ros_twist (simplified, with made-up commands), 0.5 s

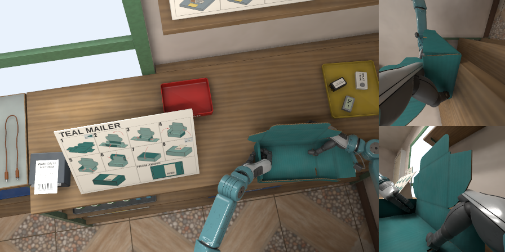R 635 -68 838, 3 84 -54, 77 33 55, 75, tips 16 2 122, 21 92 125, 4 92 125. L 620 112 825, 73 -12 -68, 7 99 -9, 5, tips 16 -39 122, 21 -58 124, 4 -60 124. Base. Camera 322 394 2196, 30 -4 -95, -16 -99 0

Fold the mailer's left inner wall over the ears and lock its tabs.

right_twist: {linear: {x: 0.000, y: 0.000, z: 0.000}, angular: {x: 0.00, y: 0.00, z: 0.00}}
right_gripper: {position: 0.087}
right_thumb: {thumb_x: 0.000, thumb_y: 0.000, thumb_z: 0.000}
right_index: {index_x: 0.000, index_y: 0.000, index_z: 0.000}
right_middle: {middle_x: 0.000, middle_y: 0.000, middle_z: 0.000}
left_twist: {linear: {x: 0.000, y: 0.002, z: -0.008}, angular: {x: -0.03, y: -0.40, z: 0.01}}
left_gripper: {position: 0.000}
left_thumb: {thumb_x: -0.003, thumb_y: 0.008, thumb_z: 0.003}
left_index: {index_x: 0.001, index_y: 0.000, index_z: 0.000}
left_middle: {middle_x: -0.001, middle_y: -0.003, middle_z: 0.002}
cmd_vel: {linear: {x: 0.000, y: 0.000}, angular: {z: 0.000}}
